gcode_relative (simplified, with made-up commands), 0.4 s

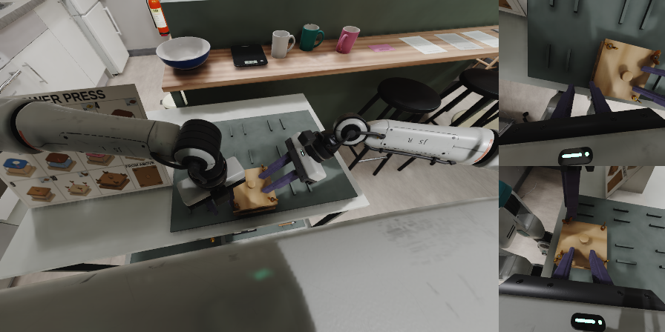R 355 -102 75, 0 66 -75, 100 0 0, 38. L 305 33 78, -1 0 -100, 35 -94 0, 37. Base. Head -10 57. Camera 137 -12 529, 53 -10 -84, -18 -98 0

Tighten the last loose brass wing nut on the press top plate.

T1 G91 G1 X0.0 Y0.0 Z0.0 A0.0 B0.0 C0.0 S37.9
T2 G91 G1 X-3.1 Y-24.9 Z-0.2 A-0.1 B0.0 C-0.1 S37.3
